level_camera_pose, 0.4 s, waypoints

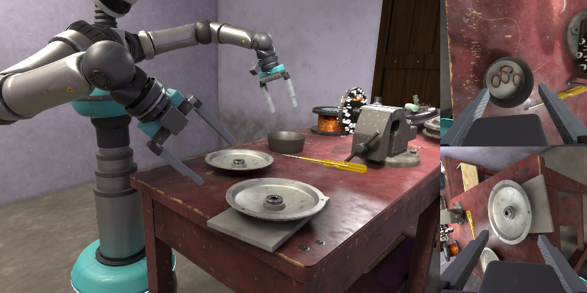R -14 172 543, 62 70 34, -62 71 -33, 80. L 217 164 1109, 34 94 -6, 71 -30 -64, 80. Camera 313, 0 27 96, 100 0 0
R497543386562570534438571467080 L554541527534594494571470436080

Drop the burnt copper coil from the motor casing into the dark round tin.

done
